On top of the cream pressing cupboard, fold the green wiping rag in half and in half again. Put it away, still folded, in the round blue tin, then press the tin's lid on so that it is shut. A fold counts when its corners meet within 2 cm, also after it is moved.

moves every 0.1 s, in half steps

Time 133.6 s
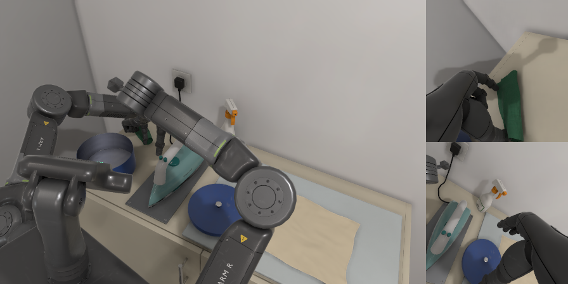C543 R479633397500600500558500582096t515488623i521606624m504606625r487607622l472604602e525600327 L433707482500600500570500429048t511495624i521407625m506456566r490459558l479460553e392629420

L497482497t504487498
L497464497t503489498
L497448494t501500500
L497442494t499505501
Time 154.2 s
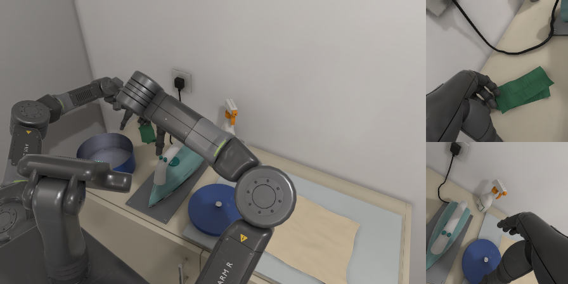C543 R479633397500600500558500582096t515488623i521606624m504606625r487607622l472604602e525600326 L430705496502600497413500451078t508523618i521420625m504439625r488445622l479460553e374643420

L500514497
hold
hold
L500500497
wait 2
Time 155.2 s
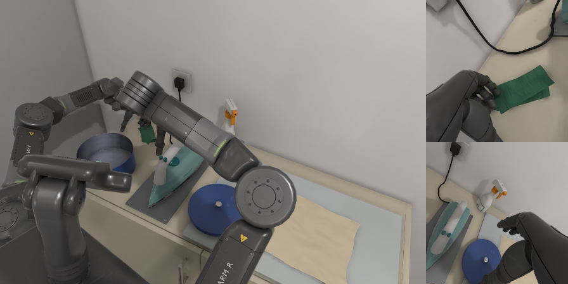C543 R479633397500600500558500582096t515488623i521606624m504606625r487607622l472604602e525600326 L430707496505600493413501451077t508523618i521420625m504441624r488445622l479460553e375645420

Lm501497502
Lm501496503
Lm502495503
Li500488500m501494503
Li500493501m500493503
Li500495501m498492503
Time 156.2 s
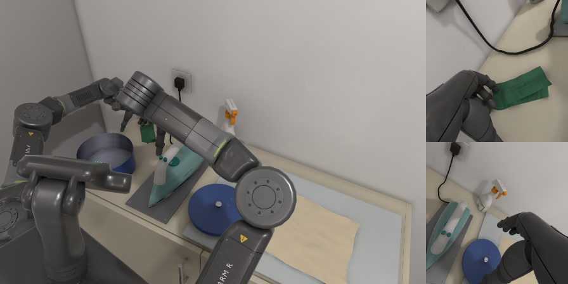C543 R479633397500600500558500582096t515488623i521606624m504606625r487607622l472604602e525600326 L430707496505600494413502451084t508523618i521409626m502438625r488445622l479460553e375645420

Li500496500m501494503
Li500496500m503496503
Li500495499m503497503
Li500495499m503499502
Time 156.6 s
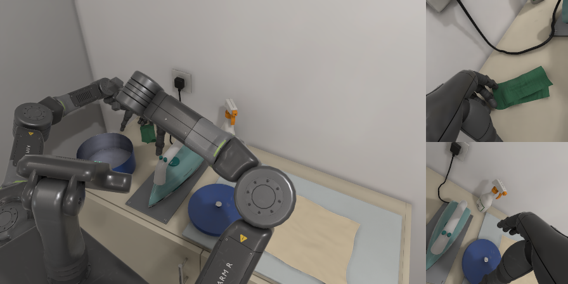C543 R479633397500600500558500582096t515488623i521606624m504606625r487607622l472604602e525600326 L430707496506600494413502451087t508523618i521402626m505438626r488445622l479460553e375645420

Li500495499m502499501
Lm501500500
Li500496499m499499500
Li500497499m497499500
L500504494499502504500i500497499
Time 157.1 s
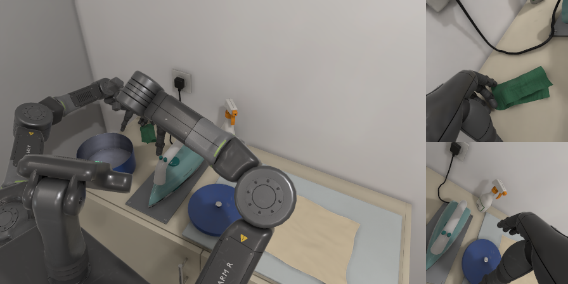C543 R479633397500600500558500582096t515488623i521606624m504606625r487607622l472604602e525600326 L430707496505600494413502451090t508523618i521396625m505439625r488445622l479460553e375645420

L500502497497500508500m497499500
L500502497497500514500m498498501
L501500499495500515500m499497502
L500500497496500513500m501498502
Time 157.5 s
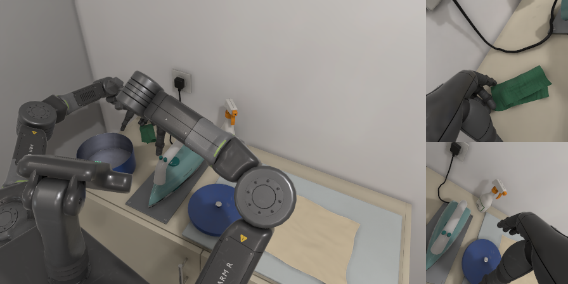C543 R479633397500600500558500582096t515488623i521606624m504606625r487607622l472604602e525600326 L431707496499600492413495452090t508523618i521394624m502440624r488445622l479460553e378644421

L500500497
Lm501499501
hold
hold
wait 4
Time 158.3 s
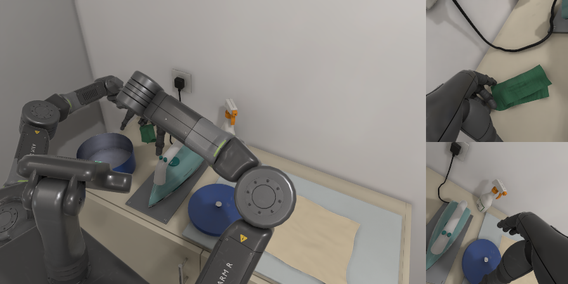C543 R479633397500600500558500582096t515488623i521606624m504606625r487607622l472604602e525600326 L430707496497600491413493452091t508523618i521394624m504440625r488445622l479460553e380643421

L497504494503500494500
L496504496506500486500
L494504494509500480500
L494504494507500482500
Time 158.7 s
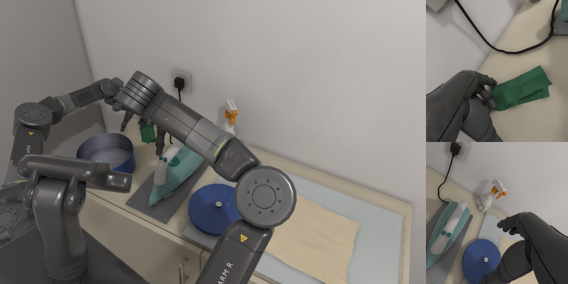C543 R479633397500600500558500582096t515488623i521606624m504606625r487607622l472604602e525600326 L430707496506600495413503452090t508523618i521394624m504441624r488445622l479460553e375645420

L496504496504500487500m500497501
Lm501495502
Lm501494503
Lm501492504
hold
Li500499500m499492504
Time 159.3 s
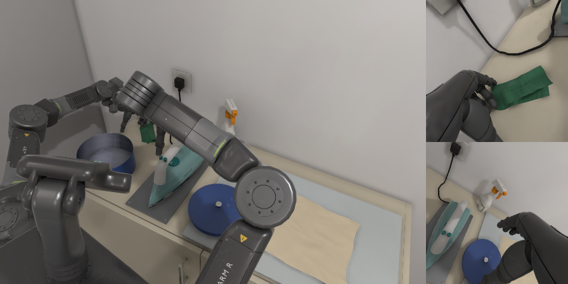C543 R479633397500600500558500582096t515488623i521606624m504606625r487607622l472604602e525600326 L430707496510599497413507452091t508523618i521394624m505440625r488445622l479460553e372646419

Lm498491504
L501504496m497491504
Li501498499
hold
Li500497499m499492503
Li500495498m501493502
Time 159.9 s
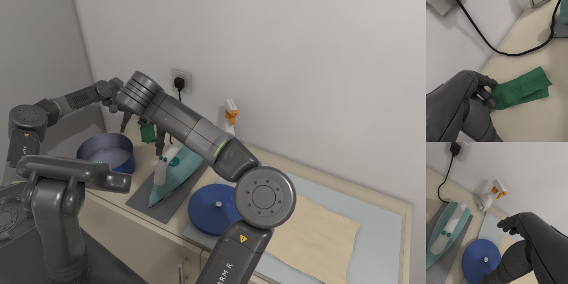C543 R479633397500600500558500582096t515488623i521606624m504606625r487607622l472604602e525600326 L430707496510599497413508452091t508523618i522396625m503438626r488445622l479460553e372646419

Li500496499m502494502
Lm503495501
Li500499500m503497501
Li500503501m502499501
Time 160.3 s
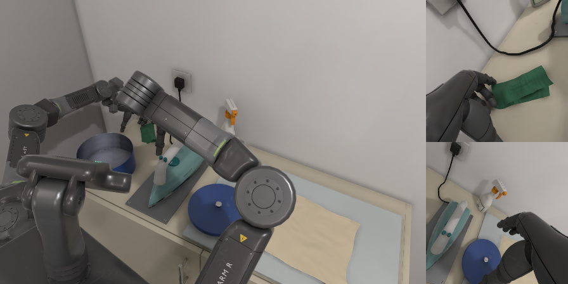C543 R479633397500600500558500582096t515488623i521606624m504606625r487607622l472604602e525600326 L430707496510599497413508451093t508523618i522392623m505437625r488445622l479460553e371646419

Li500503501m500501502
Li500499500m498502502
Li500495498m497503502
Li500496499m497503501
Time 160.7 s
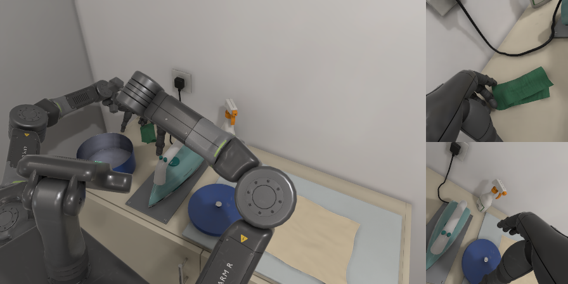C543 R480633397500600500558500582096t515488623i521606624m504606625r487607622l472604602e525600326 L431707496510599497413508452091t508523618i522394624m504439626r488445622l479460553e372646419

L499506496497500506500i500501500m498502500
L499506496496500510500i500503501m499500499
L500506497494500514500i500499500m500497499
L500504497494500517500i500494498m501495500
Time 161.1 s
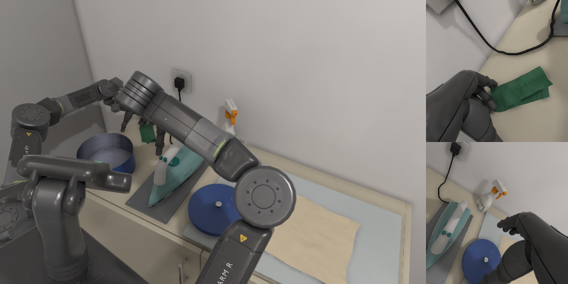C543 R479633397500600500558500582096t515488623i521606624m504606625r487607622l472604602e525600326 L430707496506600495413503452088t508523618i521397625m503442624r488445622l479460553e374645420

L500502497496500513500i500495498m501496501
L500500497i500500499m501497502
Li500502501
Li500505502m500498502
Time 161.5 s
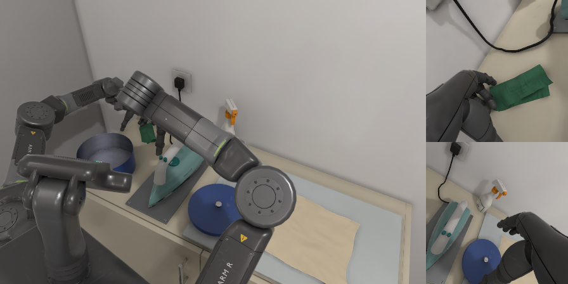C543 R479633397500600500558500582096t515488623i521606624m504606625r487607622l472604602e525600326 L430707496501600494413498452090t508523618i521393623m504441624r488445622l479460553e376644421

Li500507502
Li500501500
Li500498499
Li500499499
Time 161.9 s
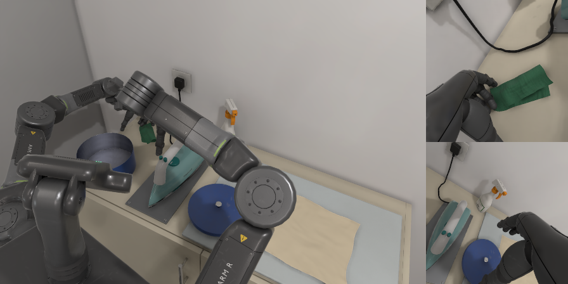C543 R479633397500600500558500582096t515488623i521606624m504606625r487607622l472604602e525600326 L430707496501600494413498452089t508523618i521396625m504441624r488445622l479460553e376644421

Li500503500
Li500505501
Li500506501
hold
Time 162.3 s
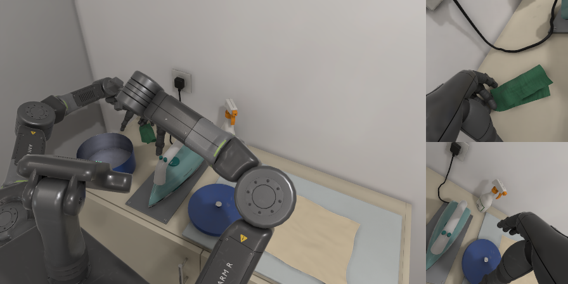C543 R479633397500600500558500582096t515488623i521606624m504606625r487607622l472604602e525600326 L430707496501600494413498452086t508523618i521401625m504441624r488445622l479460553e377644421

hold
hold
L500490494501500501500
L500480494
L500466494504500501500
